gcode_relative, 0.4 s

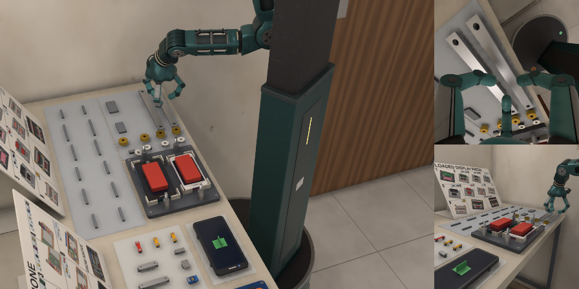R 290 109 30, 0 0 -100, -100 5 0, 39, tips 0 -28 136, 24 14 137, -24 14 136. Base. Camera -661 1200 1030, 43 -64 -63, -82 -58 3

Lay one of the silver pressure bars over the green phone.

G91 G1 X-0.1 Y0.0 Z-10.0 A0.0 B0.0 C0.0 S39.8
